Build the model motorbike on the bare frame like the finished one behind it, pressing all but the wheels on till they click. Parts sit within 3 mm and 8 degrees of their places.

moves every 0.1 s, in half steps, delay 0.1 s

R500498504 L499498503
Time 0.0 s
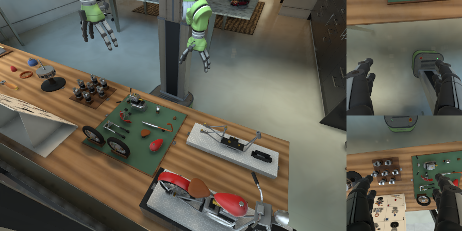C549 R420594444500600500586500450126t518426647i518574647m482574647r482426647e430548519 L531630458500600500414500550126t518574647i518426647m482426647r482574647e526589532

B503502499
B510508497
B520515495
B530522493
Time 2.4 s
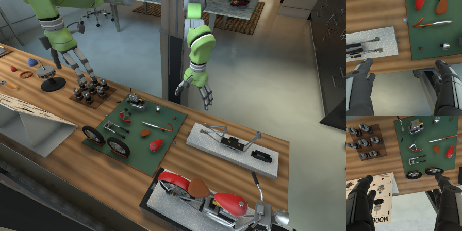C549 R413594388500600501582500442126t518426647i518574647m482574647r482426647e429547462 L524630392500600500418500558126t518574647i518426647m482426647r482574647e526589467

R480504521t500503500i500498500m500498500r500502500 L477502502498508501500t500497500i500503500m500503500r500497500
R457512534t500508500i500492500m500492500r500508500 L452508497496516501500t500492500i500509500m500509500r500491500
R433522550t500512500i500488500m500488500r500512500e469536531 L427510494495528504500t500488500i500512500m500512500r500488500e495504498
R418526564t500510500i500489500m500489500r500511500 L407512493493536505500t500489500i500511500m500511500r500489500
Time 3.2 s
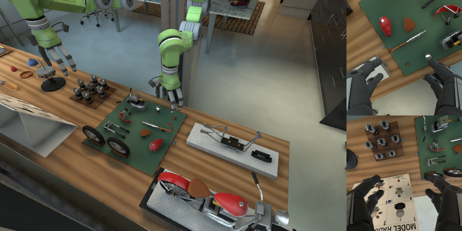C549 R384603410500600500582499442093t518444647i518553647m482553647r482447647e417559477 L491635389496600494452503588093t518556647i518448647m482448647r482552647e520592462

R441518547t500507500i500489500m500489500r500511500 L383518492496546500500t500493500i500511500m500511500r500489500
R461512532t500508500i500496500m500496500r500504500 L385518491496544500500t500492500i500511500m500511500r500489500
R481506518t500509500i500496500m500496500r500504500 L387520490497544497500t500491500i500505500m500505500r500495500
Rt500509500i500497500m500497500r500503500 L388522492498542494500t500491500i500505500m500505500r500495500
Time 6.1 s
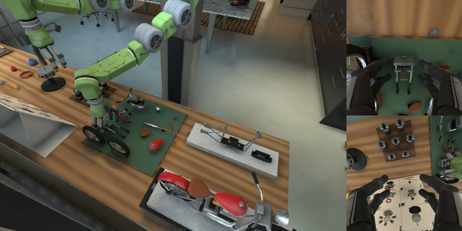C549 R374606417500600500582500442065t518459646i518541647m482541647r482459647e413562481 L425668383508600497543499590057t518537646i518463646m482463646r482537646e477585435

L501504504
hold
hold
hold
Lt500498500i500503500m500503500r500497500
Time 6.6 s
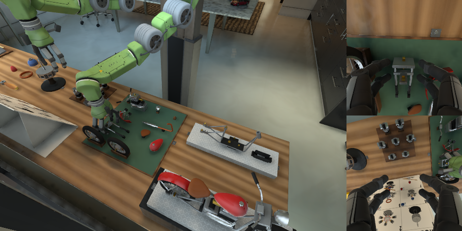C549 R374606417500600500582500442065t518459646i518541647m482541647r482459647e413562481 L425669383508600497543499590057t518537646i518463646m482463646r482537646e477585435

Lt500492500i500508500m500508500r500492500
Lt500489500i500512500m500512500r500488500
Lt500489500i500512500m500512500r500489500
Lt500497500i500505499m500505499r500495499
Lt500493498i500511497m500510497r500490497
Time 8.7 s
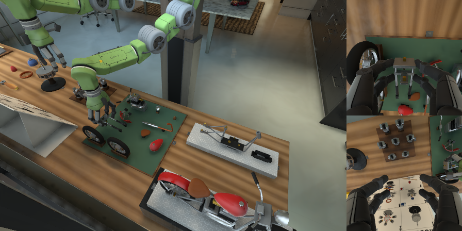C549 R374606417500600500582500442065t518459646i518541647m482541647r482459647e414562482 L424650382503600493543505590039t518527646i518473646m482474646r482526646e480585437

L469392476502500499500
L473408480509500490500
L479426485507500491500
L489448494504500494500
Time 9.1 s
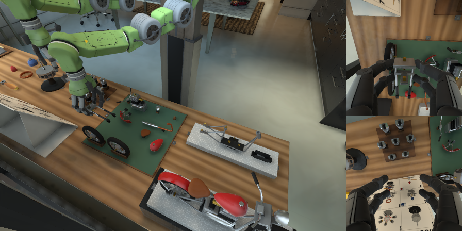C549 R374606417500600500582500442065t518459646i518541647m482541647r482459647e414562481 L417628377505600495543502590039t518527646i518473646m482474646r482526646e472568430

L498472501503500497500
hold
hold
hold
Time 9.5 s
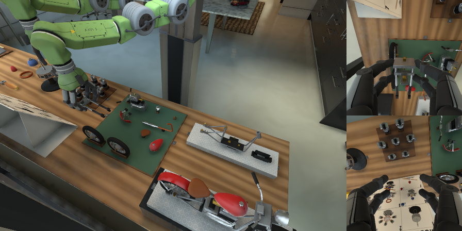C549 R374606417500600500582500442065t518459646i518541647m482541647r482459647e414562482 L416624376507600497543499590039t518527646i518473646m482474646r482526646e470564429

hold
hold
L503500501
L503500501
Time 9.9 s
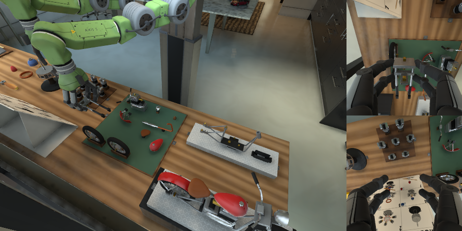C549 R374606417500600500582500442065t518459647i518541647m482541647r482459647e414562482 L416624376507600497543499590039t518527646i518473646m482474646r482526646e470564429

hold
hold
hold
B500505505
B499513513
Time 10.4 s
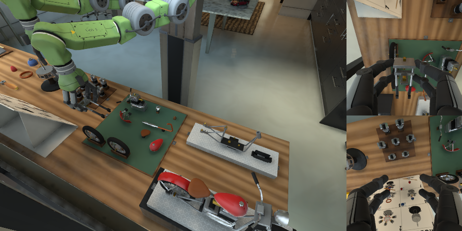C549 R374606417500600500582500442065t518459646i518541647m482541647r482459647e414562481 L416624376507600497542499591039t518527646i518473646m482474646r482526646e471564428

B499523522
B498532530
B497541538
B496547545
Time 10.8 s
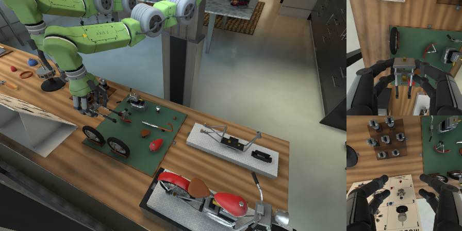C549 R392606403501600500586499449065t518459646i518541647m482541647r482459647e430561467 L436624364508600497536500593039t518527646i518473646m482474646r482526646e491564419

B495553551
B494557555
B494561558
B494562560
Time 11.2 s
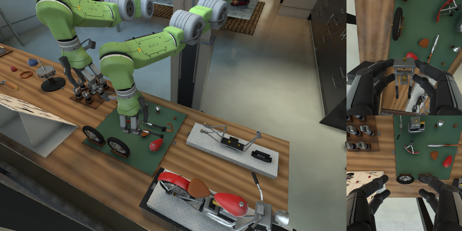C549 R434606376500600500593500463065t518459646i518541647m482541647r482459647e462562445 L484624345508600499520499598039t518527646i518473646m482474646r482526646e530564408

B494562561
R503498503 B494562560
B494559557
B494555553
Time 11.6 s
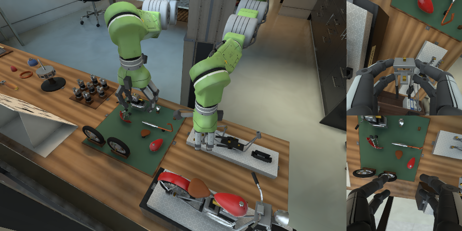C549 R486606354500600501598500481065t518459646i518541647m482541647r482459647e500562427 L541624333508600501502499600039t518527646i518473646m482474646r482526646e574564403

B495550548
B496544542
B497536535
B498528527
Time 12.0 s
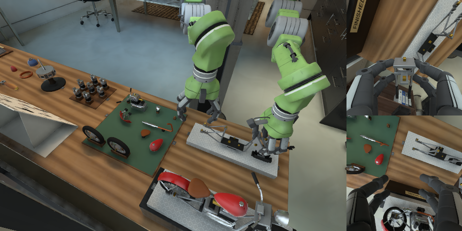C549 R529606344499600500600501495065t518459646i518541647m482541647r482459647e530562419 L586624331507600501488499599039t518527646i518473646m482474646r482526646e606564405

B499519519
B500509510
hold
hold
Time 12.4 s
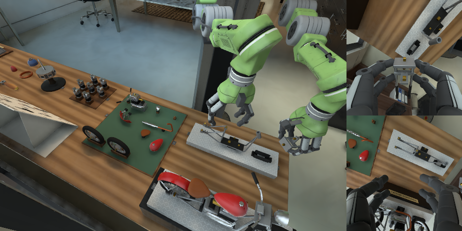C549 R544606342499600500600501499065t518459646i518541647m482541647r482459647e538562417 L602624332507600502483499599039t518527646i518473646m482474646r482526646e615564406

hold
hold
hold
R503498503500498500500t500501500i500499500m500499500r500501500 L507500508501502502500
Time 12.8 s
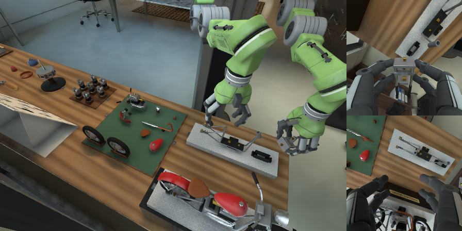C549 R542606342500600500600500499065t518459646i518541647m482541647r482459647e538562417 L599624332508600502483499599039t518527646i518473646m482474646r482526646e614564406

R480506504499488503500t500505500i500495500m500495500r500505500 L505504524501510513500
R450516504496478506500i500493499m500493499r500507499 L500510545501518525500
R424526504497468508500t500521496i500470493m500470493r500530493 L500520571503526535500
R403530504497462508500t500502500i500497500m500497500r500503500 L500524592504534543500
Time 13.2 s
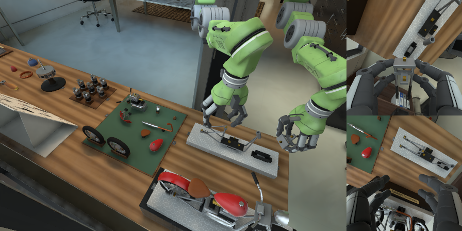C549 R535609342497600499599503511055t518464646i518535646m482535646r482465646e534564419 L600626338495600502493497600039t518527646i518473646m482474646r482526646e620573415

R390536504497460510500i500505501m500505501r500495501 L502530604509538550500t500487496m500516496r500484496
R386538504495460510500t500491502 L502536609510538554500
R384540505497460510500i500507501m500507501 L502540609514536557500
R383540507499462509500 L501540607516532558500e537538546
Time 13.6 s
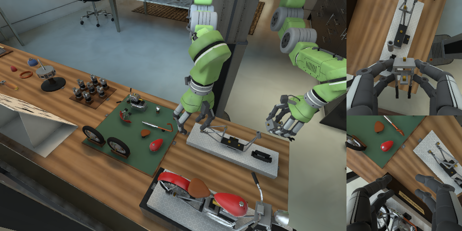C549 R511617342492600495591509540053t518465647i518534646m482534646r482466646e525568421 L599633361461591513522496597038t518527646i518473646m482474646r482526646e630585431

R381540508499462509500e454508503 L499538597517526554500e529534536
R380538510500462511500e454506503 L498534582516522545500
R381536514501464508500e452504499 L497524563511516534500
R380536517501464508500 L499518548508508525500
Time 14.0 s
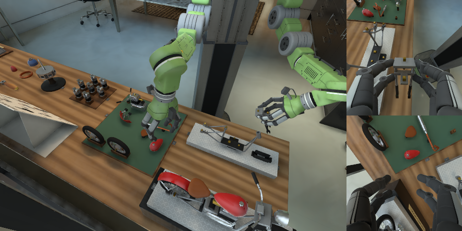C549 R485626343488599493575514565054t518465647i518535647m482535647r482464646e514569421 L598640380435569531541498591038t518527646i518473646m482474646r482526646e635590439

R381534519501464508500e447510497 L501508525505504513500
R384532522503464507500e444508494 L500502511e502500493
R392530521505464507500
R408526517502466506500
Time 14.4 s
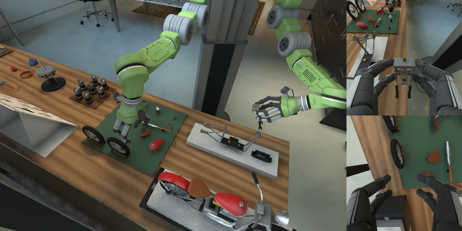C549 R459634347486599492554514583054t518465647i518535647m482535647r482464646e502570421 L597641385430563534543499590038t518527646i518473646m482474646r482526646e636591440

R440526512501478504500
R473524508501490504500
R493514505
hold
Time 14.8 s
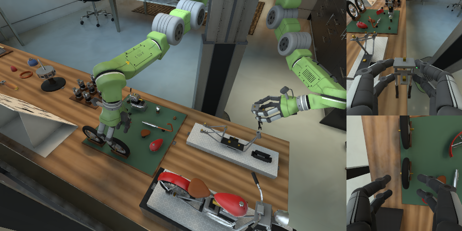C549 R447640349485599492541514590054t518465647i518535647m482535647r482464646e497570420 L597642385430563534543499590038t518527646i518473646m482474646r482526646e636591440

hold
hold
hold
hold
hold
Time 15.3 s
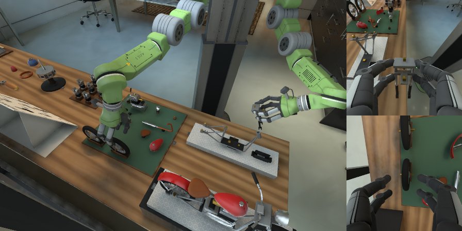C549 R447640349484598492541514590054t518465647i518535647m482535647r482464646e497570420 L597642385430563534543499590038t518527646i518473646m482474646r482526646e636591440

hold
R503496503
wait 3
R500510500501500497500t500506500i500494500m500494500r500505500
R497524499t500511500i500489500m500489500r500511500
R498532501502500499500t500512500i500488500m500488500r500512500
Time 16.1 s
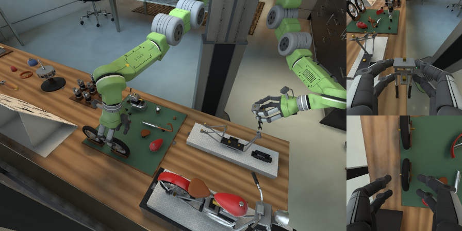C549 R447643348486599492542513590045t518470647i518531647m482531647r482468646e496569418 L597642385430563534543499590038t518527646i518473646m482474646r482526646e636591440

R501534502t500513500i500488500m500488500r500512500
R503524501t500513500i500488500m500488500r500512500e497510493 Le500498496
R503512503t500511500i500488500m500488500r500512500e499510496 Le500496496
R503504503t500506500i500494500m500494500r500510500
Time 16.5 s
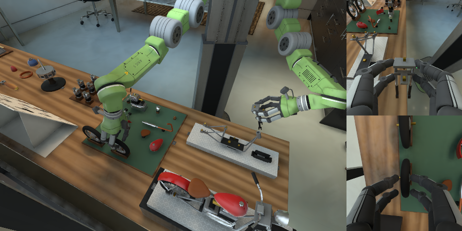C549 R446649348486599493542512590016t518485647i518517647m482517647r482483647e495571417 L597642385430563534543499590038t518527646i518473646m482474646r482526646e636591440

Rt500501500i500500499r500505500
Rt500510495i500486494m500486494r500511495
Rt500526486i500464480m500465480r500532481
Rt500536476i500451464m500452463r500545465
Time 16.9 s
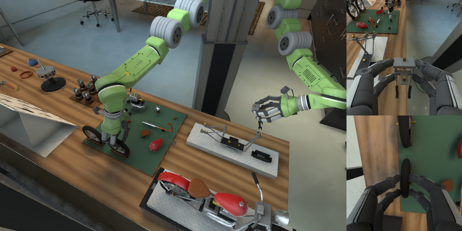C549 R446649348486599493541512590012t518487646i518516646m482515646r482486646e495571417 L597642385430563534543499590038t518527646i518473646m482474646r482526646e636591440

R501498504i500452466m500453465r500544467
Ri500453465r500544467
Rt500535477i500452464m500452464r500545466
Rt500536475i500451462m500451462r500546464
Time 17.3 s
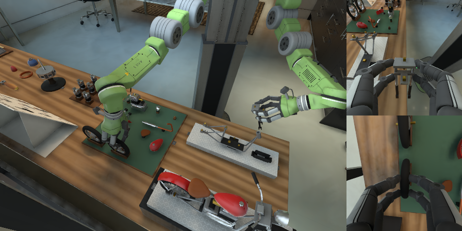C549 R446649349486599493541512590011t519488646i518515646m482514646r482487645e495571417 L597642385430563534543499590038t518527646i518473646m482474646r482526646e636591440

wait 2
R503472501
R509450501
R537448496
R574460491497498499500i500450461
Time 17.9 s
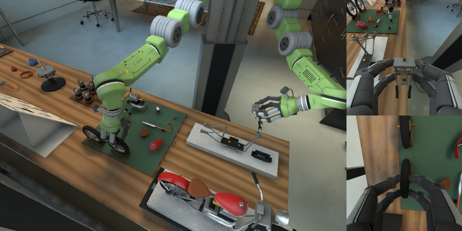C549 R448643348486599493542512590011t519488646i518515646m482514646r482487645e498571419 L597642385430563534543499590038t518527646i518473646m482474646r482526646e636591440

R604464487m500451461r500547463
R620466483499500496500i500449460
R626470483499500496500
R625470484499500496500
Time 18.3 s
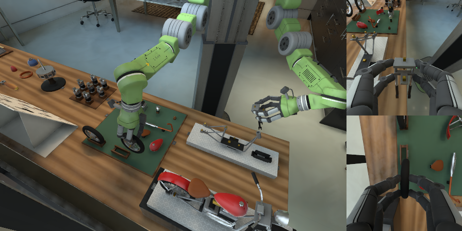C549 R470636345487599491541513590011t519488646i518515646m482514646r482487645e511575422 L597642385430563534543499590038t518527646i518473646m482474646r482526646e636590440

R625470485499500496500
R625470485498500494500
R624470488
R625470490500498496500
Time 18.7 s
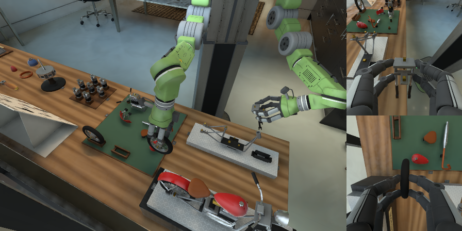C549 R497630341490599490541514590011t519488646i518515646m482514646r482487645e523576423 L597642385430563534544499590038t518527646i518473646m482474646r482526646e636590440

R626468492499498496500
R626468492499500496500
R624470494500500496500
R623468495498500494500
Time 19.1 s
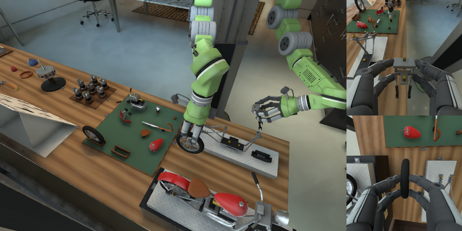C549 R525624339491599489541514590011t519488646i518515646m482514646r482487645e534574422 L597642385430563534544499590038t518527646i518473646m482474646r482526646e636591440

R623470497
R624470499499498496500
R623472501500498496500
R623472501
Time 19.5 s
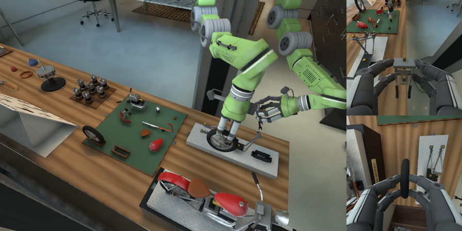C549 R552618338494599488541513590011t519488646i518515646m482514646r482487645e545571420 L597642385430563534544499590038t518527646i518473646m482474646r482526646e636591440

R624474503e558466484
R624480505499500498500
R625488507500500496500
R621498508
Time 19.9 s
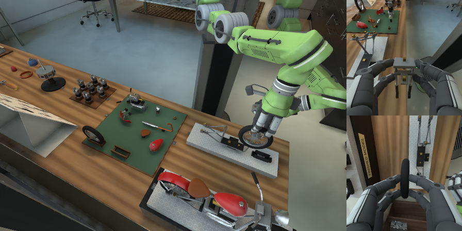C549 R580613338495599489541512590011t519488646i518515646m482514646r482487645e559565416 L598642385430563535544499590038t518527646i518473646m482474646r482526646e636590440

R604522513
R579546514
R539558513
R504560509499500498500
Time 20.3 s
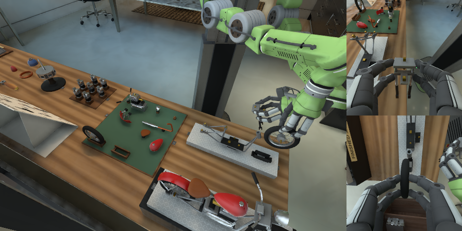C549 R601620340496599489541512591011t519488646i518515646m482514646r482487645e568566416 L598642385430563534543499590038t518527646i518473646m482474646r482526646e636590440

R484562508
R481556507
R482548509
R483538511
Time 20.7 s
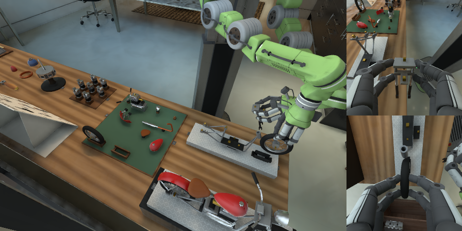C549 R599633342496599489541511590011t519488646i518515646m482514646r482487645e566574418 L598642385430563534543499590038t518527646i518473646m482474646r482526646e636590440

R488522509
hold
hold
hold
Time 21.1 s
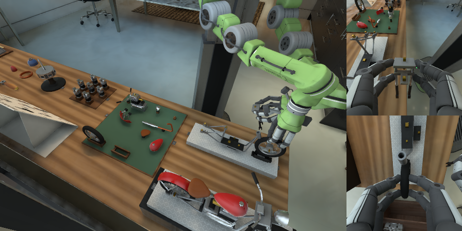C549 R597637342496599489541511590011t519488646i518515646m482514646r482487645e565576419 L598642385430563534543499590038t518527646i518473646m482474646r482526646e636590440

hold
hold
R494498502
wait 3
R496500501502500499500
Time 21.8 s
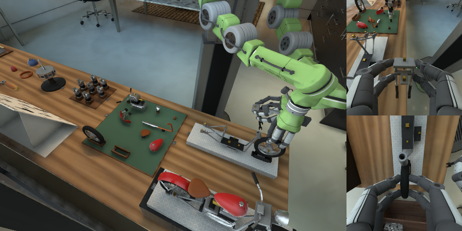C549 R597637342496599489541511590011t519488646i518515646m482514646r482487645e565576419 L598642385430563534543499590038t518527646i518473646m482474646r482526646e636590440

R496502500
R496508501
R499512503
R500514504
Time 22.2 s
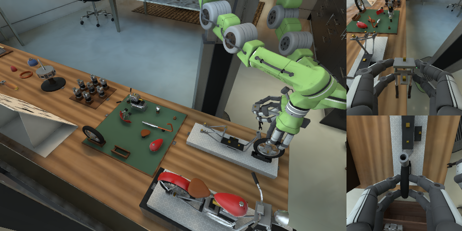C549 R597640342497599490541510591011t519488646i518515646m482514646r482487645e564576418 L598642385430563534543499590038t518527646i518473646m482474646r482526646e636590440

R499514503
R497516503
R497518503
R496516501
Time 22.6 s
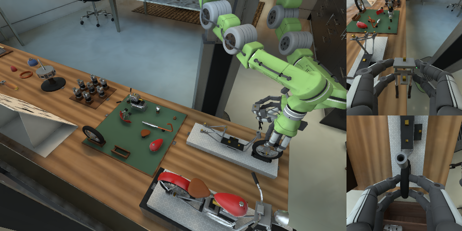C549 R597642342497599490541511591011t519488646i518515646m482514646r482487645e565577418 L598641385430563534543499590038t518527646i518473646m482474646r482526646e636590440

R497524503
R497530503m501450460r501547462
R497534503
R496530501t499537475i501449459m501449459r501548461
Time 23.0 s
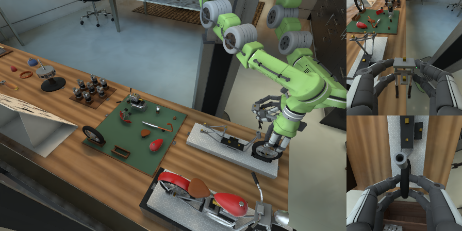C549 R597644342497599490541511590011t519488646i518515646m482514646r482487645e565577417 L598641385430563534543499590038t518527646i518473646m482474646r482526646e636590439

R495528504t500538473m500450459r500548460
hold
hold
R497518503t499538472i500448458m500449458r500549459
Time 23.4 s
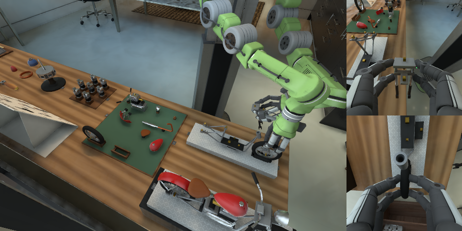C549 R597644342497599489541511590011t519488646i518515645m482514645r482487645e565577417 L597641385430563534543499590038t518527646i518473646m482474646r482526646e636590439

R497510503
R497502503
R498496505
hold
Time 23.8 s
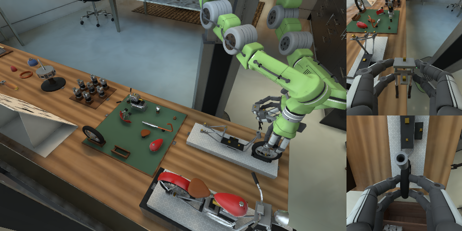C549 R597644342497600491541510591011t518488646i518515646m482514645r482487645e565577417 L598642384430563534543499590038t518527646i518473646m482474646r482526646e636590439

R497496503
hold
hold
Rt500531481i500457471m500457471r500541472
R497496503500500500500t500511495i500483493m500483493r500516493
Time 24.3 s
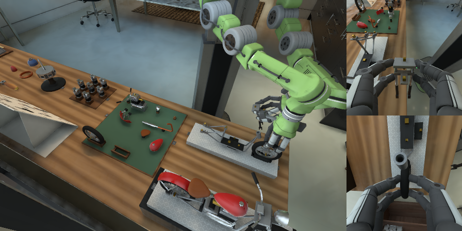C549 R597644342497599490541510591011t518488646i518515646m482514646r482487645e564578418 L598642385430563534543499590038t518527646i518473646m482474646r482526646e636590440

Rt500499500i500500501m500500501r500500501 Lt500486495
Rt500499500i500501500m500501500r500499500
Rt500499500i500501500m500501500r500499500
R497500503t500499499i500501499m500501499r500499499
Rt500494499i500504499m500504499r500495499
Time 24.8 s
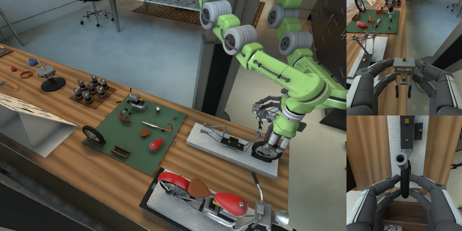C549 R597644342497599490541510591017t518485646i518518646m482517646r482484646e564577418 L598642385430563534543499590038t518527646i518472646m482474646r482526646e636590440

Rt500493500i500506500m500505500r500494500
Rm500505501
Ri500501501m500502501r500497501
R499498503
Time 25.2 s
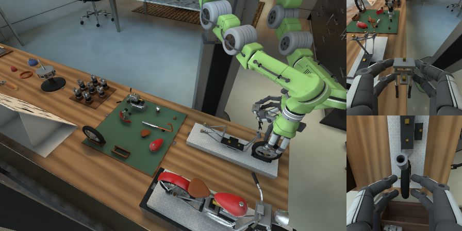C549 R597644342497599490541510591028t518478646i518522647m482522647r482478646e564577418 L598642385430563534543499590038t518527646i518472646m482474646r482526646e636590440

hold
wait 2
R497474503t500494501i500506500m500506500r500494500
R493454505t500489501i500511500m500511500r500489500
R466460518497500497500t500490500
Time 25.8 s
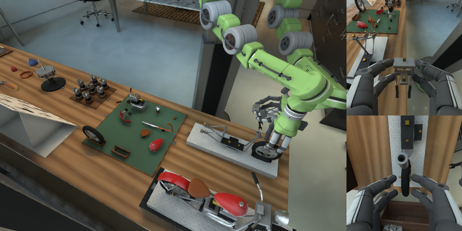C549 R596639342497599490541510591037t518473647i518526647m482526647r482474647e564576418 L598642385430563534543499590038t518527646i518472646m482474646r482526646e636590440

R432478535493500494500
R403490549493502492500
R387494553493502492500e430548574 L496496500e500502496
R381500553493500494500 L492486484e499502481
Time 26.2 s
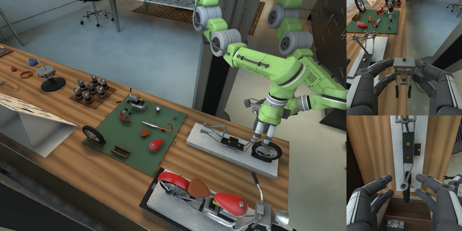C549 R578636351502599484542513590049t518467646i518533647m482533647r482468647e551588432 L598641384430563534543499590038t518527646i518472646m482474646r482526646e636590439

R383502552494500496500 L487472466e497490465
R384506550497502497500e469520536 L481456452501500502500e497470448
R383506546497502497500e451522562 L479440440e497474465
R379510547495500498500e473514536 L476430432501500502500e494446429
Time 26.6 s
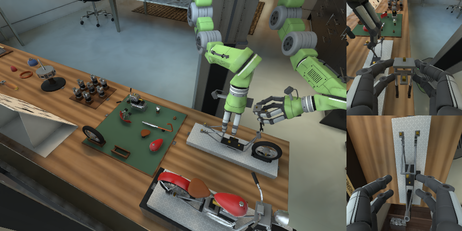C549 R553637361506598480544515589049t518467646i518533647m482533647r482467647e539594447 L594632374430562534543499590038t518527646i518472646m482474646r482526646e635586430

R380512549497500499500e463518553 L472428429501500502500
R378512545497502499500e467512547 L474436433
R380518545497502499500e474508542 L477456440
R380520540 L477466440497500499500
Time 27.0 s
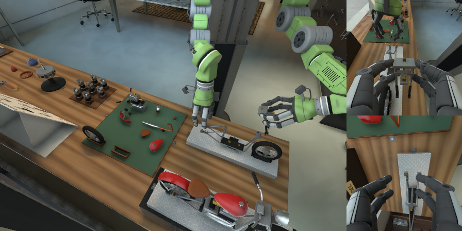C549 R527640370508597478544517588049t518467646i518533647m482533647r482467647e532597459 L588620359429561535544499590038t518527646i518472646m482474646r482526646e633574414

R383524537 L477480440497500497500
R385530534501500504500 L482506453497498497500
R388536533502500506500 L491528471497498497500
R403542531 L496536489
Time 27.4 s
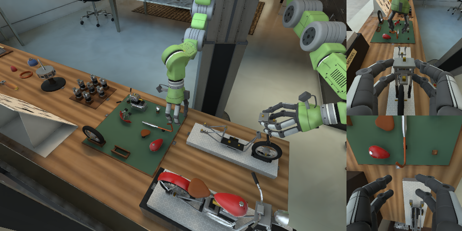C549 R502646377507597478544517588049t518467646i518533647m482533647r482467647e527599462 L584620349430563535544499590038t518527646i518472646m482474646r482526646e631567403

R421546524502500506500 L500534500
R453548516 L502532506
R483542507 L502528506
R499524503 L501516504
